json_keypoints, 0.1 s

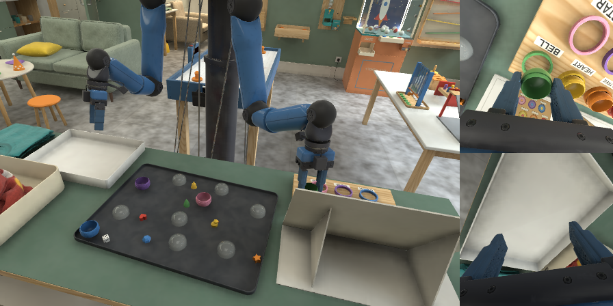R 478 -145 134, 31 5 -95, 39 90 18, 94. L 307 613 92, 13 11 -98, -64 77 0, 45. Base. Camera 994 745 625, -71 -44 -55, -55 84 4
{"right": {"points": [441.3, -151.8, 248.2, 455.6, -196.7, 124.0, 500.6, -94.0, 144.4]}, "left": {"points": [291.5, 598.9, 210.6, 286.7, 637.5, 92.5, 328.2, 587.6, 92.3]}, "base": [0.0, 0.0, 0.000]}

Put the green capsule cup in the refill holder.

{"right": {"points": [441.3, -151.6, 248.3, 455.5, -196.5, 124.1, 500.5, -93.7, 144.4]}, "left": {"points": [291.5, 598.9, 186.7, 289.8, 633.4, 68.6, 324.9, 591.2, 68.5]}, "base": [0.1, 0.0, 0.000]}
